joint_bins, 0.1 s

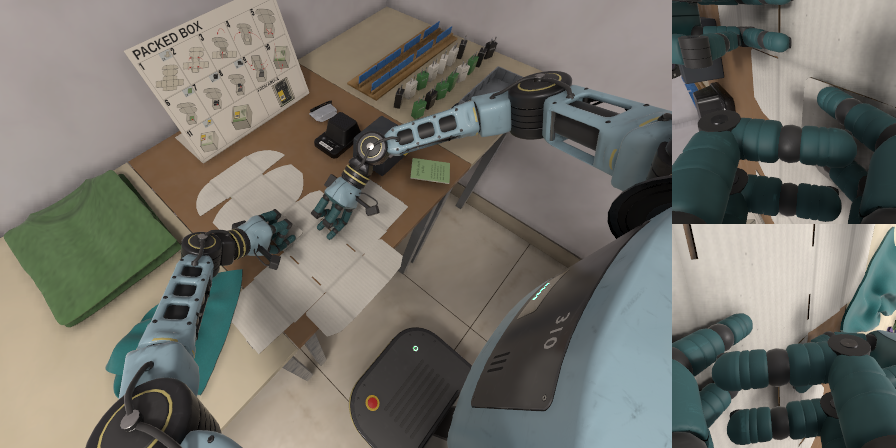R joints 64 39 -92 82 -54 41 103, 488 -26 35, 0 79 -62, 0 62 79, 0, tips 17 -28 131, 19 -21 85, -19 -21 85, -19 -29 130. L joints 71 27 -103 59 -25 47 83, 549 17 42, 1 -84 -54, -1 54 -84, 0, tips 19 29 132, 19 21 84, -19 21 84, -19 24 131. Torso joints 699. Base. Camera 209 185 654, 37 -35 -86, -72 -70 -2

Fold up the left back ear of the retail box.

128 128 128 128 128 128 128 15 128 128 128 128 128 128 128 128 128 128 128 128 131 131 127 133 127 127 131 25 128 129 127 128 128 128 128 128 128 128 128 128 128 128 128 128
